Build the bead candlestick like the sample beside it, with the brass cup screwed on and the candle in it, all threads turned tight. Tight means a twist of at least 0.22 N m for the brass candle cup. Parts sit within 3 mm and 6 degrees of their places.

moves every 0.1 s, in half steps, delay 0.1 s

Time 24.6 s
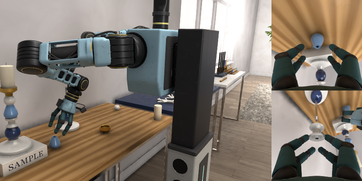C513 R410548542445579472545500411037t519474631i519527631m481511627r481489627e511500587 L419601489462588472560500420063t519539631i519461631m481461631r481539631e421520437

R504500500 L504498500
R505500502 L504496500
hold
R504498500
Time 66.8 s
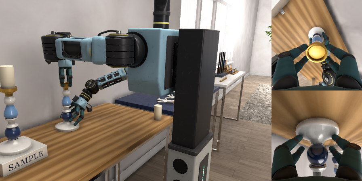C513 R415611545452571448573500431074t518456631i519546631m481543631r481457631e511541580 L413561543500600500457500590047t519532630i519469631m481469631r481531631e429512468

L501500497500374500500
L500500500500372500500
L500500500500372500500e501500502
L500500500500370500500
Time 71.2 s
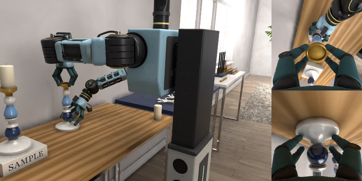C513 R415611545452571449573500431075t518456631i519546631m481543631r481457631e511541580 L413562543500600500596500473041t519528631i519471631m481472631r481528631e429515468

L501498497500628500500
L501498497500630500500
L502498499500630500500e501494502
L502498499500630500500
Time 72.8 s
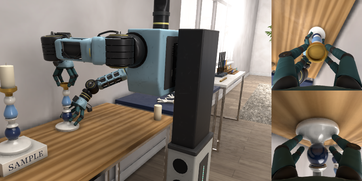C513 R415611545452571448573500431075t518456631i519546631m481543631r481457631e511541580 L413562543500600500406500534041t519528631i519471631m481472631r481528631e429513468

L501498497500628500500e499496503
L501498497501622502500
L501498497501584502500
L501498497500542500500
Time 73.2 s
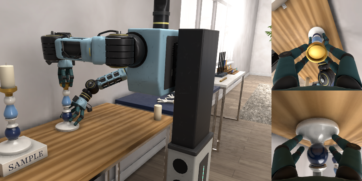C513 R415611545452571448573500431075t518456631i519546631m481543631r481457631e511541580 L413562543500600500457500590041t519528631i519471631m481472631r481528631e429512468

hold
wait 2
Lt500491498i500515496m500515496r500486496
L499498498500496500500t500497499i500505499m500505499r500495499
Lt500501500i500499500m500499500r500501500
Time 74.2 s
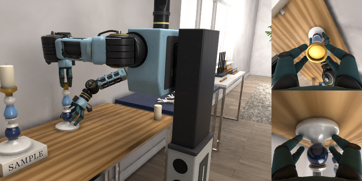C513 R415611545452571448573500431075t518456631i519546631m481543631r481457631e511541580 L413562543500600500457500590047t519532631i519468631m481469631r481532631e429513468

L502502499500374500500
L500500500500370500500
L500500500500370500500e500498504
L499500498500370500500
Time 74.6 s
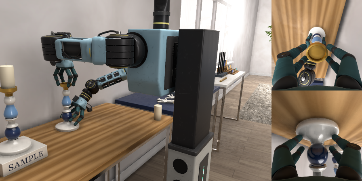C513 R415611545452571448573500431075t518456631i519546631m481543631r481457631e511541580 L413562543500600500407500536050t519533631i519467631m481468631r481532631e429513468

L499500498500372500500m500499500r500501500
L502500499500372500500
L502500499500372500500t499501500
L500500500500370500500e501500504
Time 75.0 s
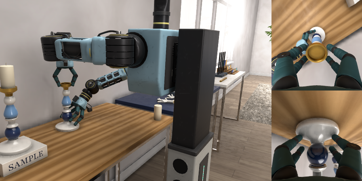C513 R415611545452571448573500431075t518456631i519546631m481543631r481457631e511541580 L413562543500600500409500458050t519533631i519467631m481467631r481533631e429513468

L500500500500370500500
L499500498500370500500
L501500497500372500500e501502502
L501500497500372500500
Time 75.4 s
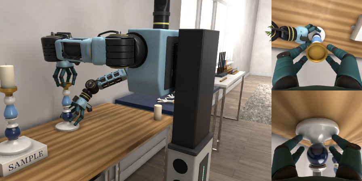C513 R415611545452571448573500431075t518456631i519546631m481543631r481457631e511541580 L413562543500600500468500405050t518533630i519467631m481467631r481533631e429513468

L500500500500372500500
L500500500502370499500e500498500
L500500500502370499500
L501500497500370500500
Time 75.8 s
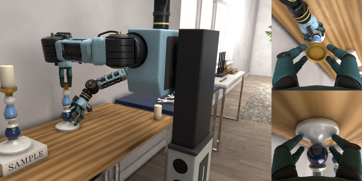C513 R415611545452571448573500431075t518456631i519546631m481543631r481457631e511541580 L413562543500600500546500411050t518533630i519467631m481467631r481533631e429514468

L501500497500372500500
L500500500500372500500
L500500500500372500500e501500504
L500500500500370500500
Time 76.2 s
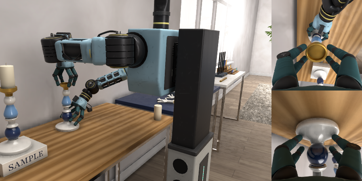C513 R415611545452571448573500431075t518456631i519546631m481543631r481457631e511541580 L413562543500600500596500471050t518533630i519467631m481467631r481533631e429514468

L502500499500370500500
L501500497500370500500
L501500497500372500500
L500500500500372500500e501500504
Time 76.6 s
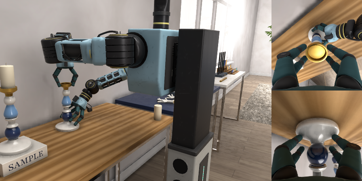C513 R415611545452571448573500431075t518456631i519546631m481543631r481457631e511541580 L413562543500600500587500550050t518533630i519467631m481467631r481533631e429515468

L500500500500378500500
L500498500500416500500
L499500498500458500500
hold
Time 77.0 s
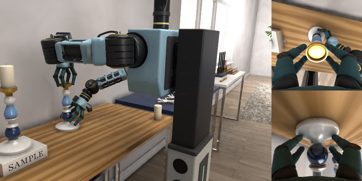C513 R415611545452571448573500431075t518456631i519546631m481543631r481457631e511541580 L413562543500600500533500595050t518533630i519467631m481467631r481533631e429515468

hold
L502500499
hold
Lt500496500i500505500m500505500r500495500
L500500500500502500500
Lt500495500i500505500m500505500r500495500
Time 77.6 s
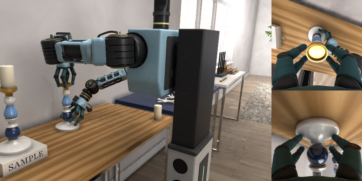C513 R415611545452571448573500431075t518456631i519546631m481543631r481457631e511541580 L413562543500600500527500596049t518533631i519467631m481468631r481532631e429515468

L499500498500504500500t500500501i500501500m500501500r500499500
L499500498500512500500t500496500i500508499m500508499r500492499
L499500498500544500500t500490498i500516496m500516496r500484496
L499500498500580500500t500486496i500521494m500521494r500479494
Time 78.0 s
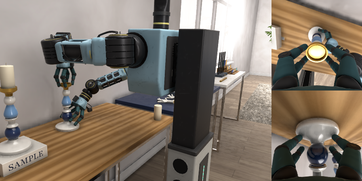C513 R415611545452571448573500431075t518456631i519546631m481543631r481457631e511541580 L413562543500600500530500595045t518531631i519470631m481470631r481530631e429515468

L500500500500606500500m500519495
L500500500500616500500t500488497i500519495e501492504
L500500500500618500500
L500500500500618500500r500481495
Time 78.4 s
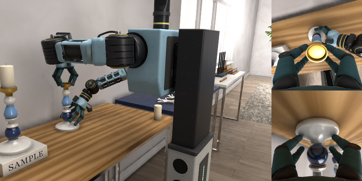C513 R415611545452571448573500431075t518456631i519546631m481543631r481457631e511541580 L413562543500600500571500571042t518529630i519471631m481472631r481529631e429515469

L500500500500618500500
L502500499502618499500
L502500499502618499500e499494496
L502500499500616500500
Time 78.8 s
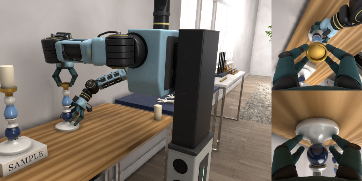C513 R415611545452571448573500431075t518456631i519546631m481543631r481457631e511542580 L413562543500600500600500495042t519529630i519471631m481472631r481528631e429515469

L502500499500616500500
L502500499500618500500
L502500499500618500500
L502500499500618500500
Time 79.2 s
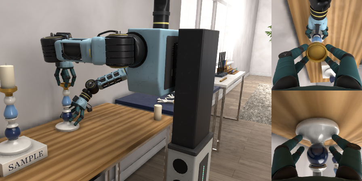C513 R415611545452571449573500431075t518456631i519547631m481543631r481457631e511541580 L413562543500600500571500430042t519529630i519471631m481472631r481528631e429514468

L502500499500618500500e500494506
L502500499500610500500
L502500499498576501500
L502500499500538500500
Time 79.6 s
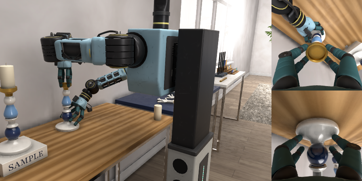C513 R415611545452571449573500431075t518456631i519547631m481543631r481457631e511541580 L413562543500600500507500400042t519529630i519471631m481472631r481528631e429513468

hold
hold
hold
L503500497497538499500
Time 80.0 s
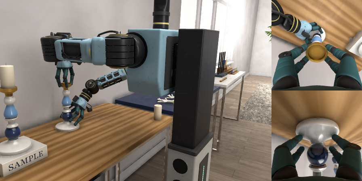C513 R415611545452571449573500431075t518456631i519547631m481543631r481457631e511541580 L413562543500600501490501401042t519529630i519471631m481472631r481528631e429513468

L503500497498578501500
L501500497500606500500
L501500497500614500500e500496500
L501500497500614500500
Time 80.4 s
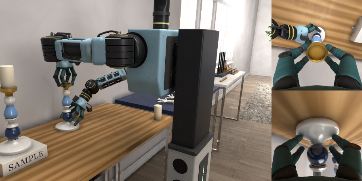C513 R415611545452571448573500431075t518456631i519547631m481543631r481457631e511541580 L413562543500600500454500411042t519529630i519471631m481472631r481528631e429514468

L501500497498614501500
L501500497498614501500
L501500497498614501500
L501500497500614500500e500496500
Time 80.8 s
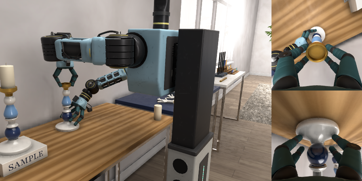C513 R415611545452571448573500431075t518456631i519547631m481543631r481457631e511541580 L413562543500600500407500463042t519529630i519471631m481472631r481528631e429513468

L500500496500616500500
L500500496500616500500
L500500496500616500500
L499500496500616500500
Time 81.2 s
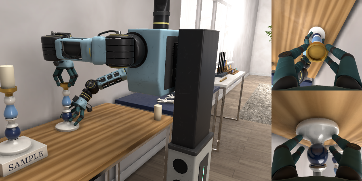C513 R415611545452571448573500431075t518456631i519547631m481543631r481457631e511541580 L413562543500600500405500532042t519529630i519471631m481472631r481528631e429513468

L499500496500608500500e499496503
L499500498500576500500
hold
L499500498501514502500
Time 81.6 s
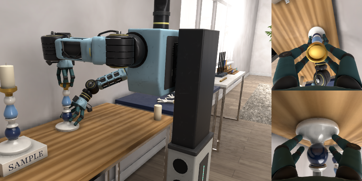C513 R415611545452571449573500431075t518456631i519547631m481543631r481457631e511541580 L413562543501600500443500582040t519528630i519472631m481473631r481528631e429513468

hold
hold
L499500498500502500500t499492498i501515496m501514496r501485496
L499500498500500500500t500497500i500505499m500505499r500495499
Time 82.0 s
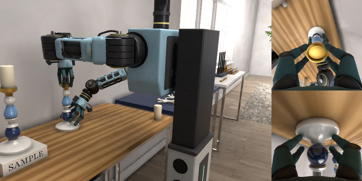C513 R415611545452571449572500431075t518456631i519547631m481543631r481457631e511541580 L413562543500600500447500585040t519528630i519472631m481473631r481529631e429512468

L499500498500498500500t500501500i500499500m500499500r500501500
L499500498500492500500t500503500i500497500m500497500r500503500
L499500498500462500500t500504500i500497500m500497500r500503500
L502500499500428500500
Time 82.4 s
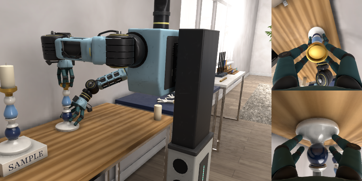C513 R415611545452571449573500431075t518456631i519547631m481543631r481457631e511541580 L413562543500600500443500582045t520531630i519469631m481470631r481531631e429512468

L502500499500402500500t500501500
L502500499500394500500e500498504
L500500500500392500500i500499500m500498500
L499500498500396500500t499500500
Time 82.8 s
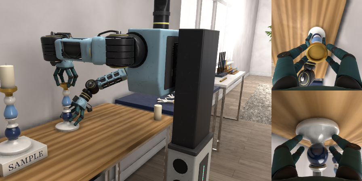C513 R415611545452571449573500431075t518456631i519547631m481543631r481457631e511541580 L413562543500600500407500536048t520532630i519468631m481469631r481533631e429513468

L499500498500428500500t499501500i500499500
hold
L500500500500490500500
hold
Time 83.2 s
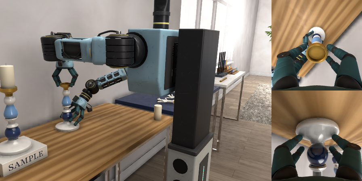C513 R415611545452571449573500431075t518456631i519547631m481543631r481457631e511541580 L413562543500600500400500497049t519533630i519467631m481467631r481533631e429513468

Lt500501500r500501500
Lt500496501i500505500m500505500r500495500
L502500499500502500500
L501500497500504500500t500495500m500505500
Lt500499500i500501500m500501500r500499500
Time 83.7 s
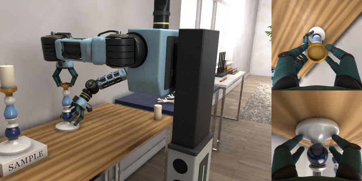C513 R415611545452571449573500431075t518456631i519547631m481543631r481457631e511541580 L413562543500600500400500497044t519531631i519470631m481469631r481531631e429513468

L499500498500510500500t500495499i500508499m500509499r500491499
L500500500500544500500t500490497i500516496m500517496r500483496
L500500500500574500500t500487496i500521494m500521494r500478494
L500500500500566500500t499488497
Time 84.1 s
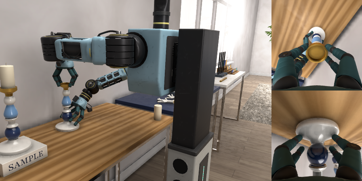C513 R415611545452571449573500431075t518456631i519547631m481543631r481457631e511541580 L413562543500600500401500513040t519528630i519471631m481472631r481529631e429513468

L501500497500538500500m500518495
Lt499490498
hold
hold
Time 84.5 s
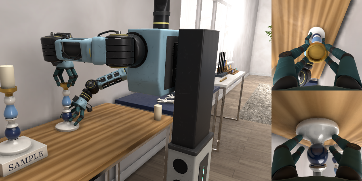C513 R415611545452571449572500431075t518456631i519547631m481543631r481457631e511541580 L413562543500600500406500534039t520527630i519472630m481472631r481529631e429513468

L499498498500534500500
L499500498500560500500e500494504
L501500497500556500500
hold
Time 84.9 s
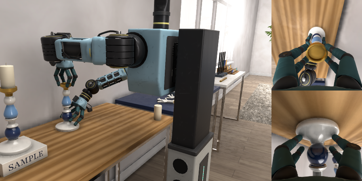C513 R415611545451571449572500431075t518456631i519547631m481543631r481457631e511541580 L413562543500600500415500553039t520527630i519472630m481472631r481529631e429513468

hold
hold
hold
R514490509m500501500 L500498500t499495499i500510498m500509498r500489498
R529470525t500498500i500499500m500502500r500498500 Lt500499500i500499500m500501500r500499500
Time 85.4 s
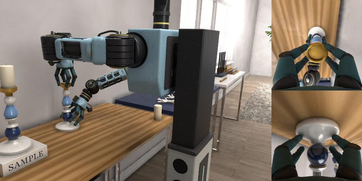C513 R415611545451571449572500431075t518456631i519547631m481543631r481457631e511541580 L413562543500600500419500558038t520527630i519472630m481472631r481529631e428513468

R549456550t500497500i500501500m500504500r500496500 Lt500502500i500498500m500498500r500502500
R571456567i500502500m500504500 L503492497t500505500i500497500m500497500r500505500
R591464568i500502500 L499462492t499508500i500495500m500494500r500507500
R601468562503498497500 L493434481t499508501i500494500m500494500
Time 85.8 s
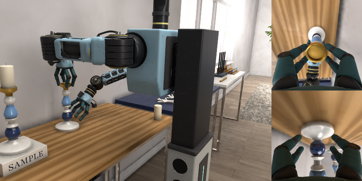C513 R422606553451571449572500431077t519453631i519546631m481546631r481454631e520537589 L413562543500600500419500559044t520529630i519469631m481469631r481531631e428512468

R610472545506498493500 L470438451t499504501i500496500m500495500r500503500
R616474534507498491500 L449464417m500498500
R619476525507500491500 L433488393t499500500e468496412
R618478523507500491500 L427498384
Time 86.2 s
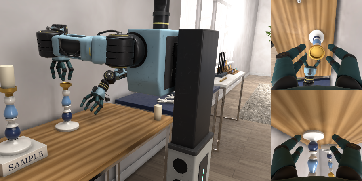C513 R441601563453574451573501431079t519453631i519547631m481547631r481453631e537530599 L409552536500600500420499560056t519536631i519464631m481464631r481536631e426509461

R621478524507498491500 L428500386
R622478526509498490500 L433498393
R623480525509498490500 L455500427
R621478524509498490500 L479500463
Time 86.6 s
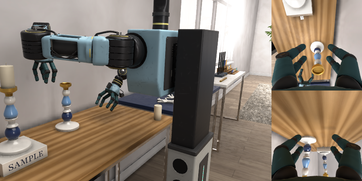C513 R462597568457579456572501431079t519453631i519547631m481547631r481453631e556524603 L396552516500600501420500560056t519536631i519464631m481464631r481536631e421509444

R621478524506498489500
R620480527506498489500
R620480527509498490500
R619478525509500490500
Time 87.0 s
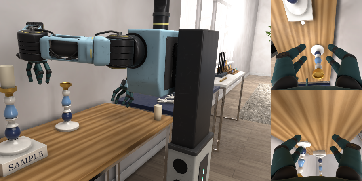C513 R481593572461583459573501431079t519453631i519547631m481547631r481453631e576519600 L393552512500600501420500560056t519536631i519464631m481464631r481536631e421510441

R621478524509500490500
R621478524509500490500
R621478524509498490500
R621480524506498489500e584480424
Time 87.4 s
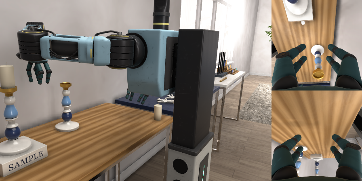C513 R505589578465587465572501431079t519453631i519547631m481547631r481453631e595513590 L393552512500600500420500560056t519536631i519464631m481464631r481536631e421510441

R619488525506498489500
R614498524506500489500
R605518522509500490500
R591530519507500491500
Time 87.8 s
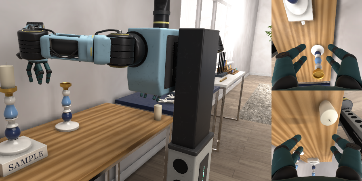C513 R526587583470590469573501431079t519453631i519547631m481547631r481453631e609509575 L393552512500600500420500560056t519536631i519464631m481464631r481536631e421509441

R560526511506498493500
R529514504
hold
hold
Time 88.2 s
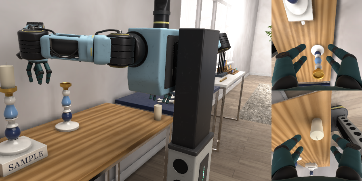C513 R538591586474593473573501432079t519453631i519547631m481547631r481453631e614507569 L393552512500600500420500560056t519536631i519464631m481464631r481536631e421509441

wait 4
R499498498
hold
hold
hold
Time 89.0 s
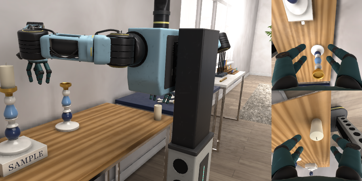C513 R538591586474593473573500432079t519453631i519547631m481547631r481453631e613507569 L393552512500600500420500560056t519536631i519464631m481464631r481536631e421509441

R499520496t500512500i500488500m500488500r500512500
R498540494
R497550493t500512500i500488500m500488500r500512500e484512525
R498546494t500502500i500497500m500497500r500504500e485512523
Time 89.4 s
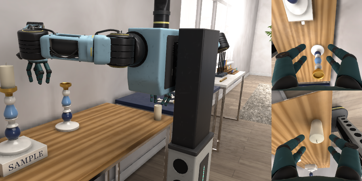C513 R538596586474593473573500432059t519463631i519538631m481538631r481462631e612507571 L393552512500600500420500560056t519536631i519464631m481464631r481536631e421509441

R500538496t500507499i500490499m500490499r500510499e489512517
R500530496t500502500i500497500m500497500r500503500
R501518497t500508499i500489498m500489498r500511498
Rt500499500i500501500m500501500r500499500
